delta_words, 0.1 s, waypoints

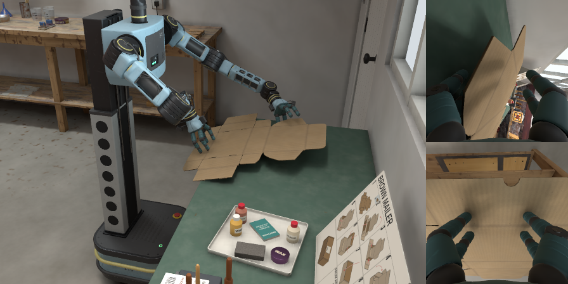R -21 852 1637, 48 87 -13, 25 0 97, 81, tips 18 -48 131, 19 49 131, -19 48 131, -19 -49 131. L 350 779 1704, 36 37 -85, 15 -93 -34, 92, tips 19 54 131, 19 -54 131, -19 -54 131, -19 54 131. Base. Camera 1619, 0 46 89, 100 -1 0

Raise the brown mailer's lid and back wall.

R down 1 tipaway 0 close 3t500499499i500497500m500500500r500500500 L right 1 near 2 tipaway 0 close 1t500500500i500500500m500500500r500500500 B500500500
